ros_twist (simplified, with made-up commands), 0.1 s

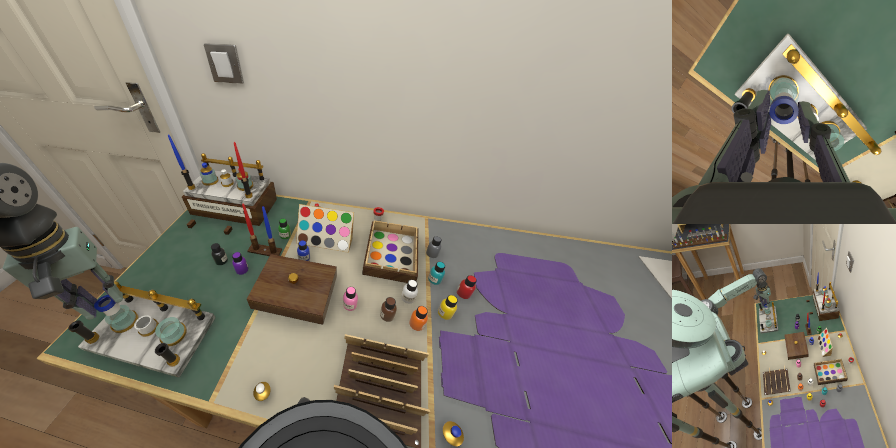R 558 396 105, 0 0 -100, 43 -90 0, 30. Base. Camera 239 -9 546, 73 -8 -68, -11 -99 0

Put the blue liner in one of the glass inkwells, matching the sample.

twist: {linear: {x: -0.009, y: 0.000, z: -0.040}, angular: {x: -0.08, y: 0.01, z: -0.09}}
gripper: {position: 0.026}
cmd_vel: {linear: {x: 0.000, y: 0.000}, angular: {z: 0.00}}
